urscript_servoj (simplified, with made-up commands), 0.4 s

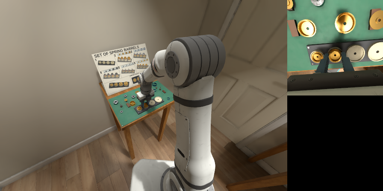R joints -22 21 114 0 45 -14, 496 174 32, 1 0 -100, 58 -81 0, 32. Torso joints 444. Base. Camera 5 155 595, 72 5 -70, 6 -100 0
servoj([-0.3795, 0.3680, 1.9862, 0.0021, 0.7802, -0.2430])
rq_move(180)
set_torso([0.444])
set_base([0.000, 0.000, 0.0000])

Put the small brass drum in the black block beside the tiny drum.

rq_move(145)
